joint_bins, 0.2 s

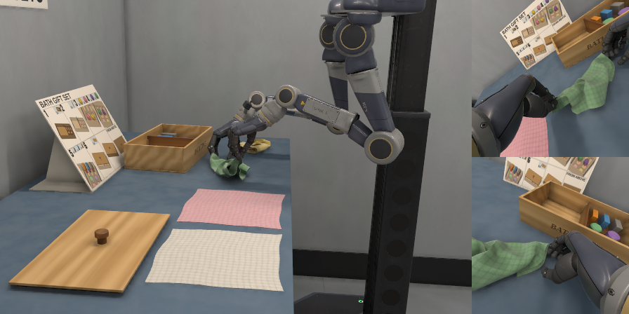R joints 42 0 -41 98 21 -60 2, 466 -120 29, -1 37 -93, 100 1 0, 30, tips 15 24 124, 21 70 125, 4 69 125, -12 70 122, -28 72 109. L joints -12 -16 -12 123 -17 -63 26, 385 96 96, 14 -10 -98, -99 -1 -14, 0, tips 14 -43 124, 22 -48 125, 6 -50 125, -13 -47 122, -28 -49 109. Torso joints 637. Base. Camera 262 1563 475, 9 -96 -26, -100 -10 2

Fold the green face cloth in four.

128 128 128 128 128 127 128 80 128 128 128 128 128 128 128 128 128 128 128 128 128 128 128 128 128 128 128 128 128 128 0 128 128 128 128 128 128 128 128 128 128 128 128 128 128 128 128 128 128 128
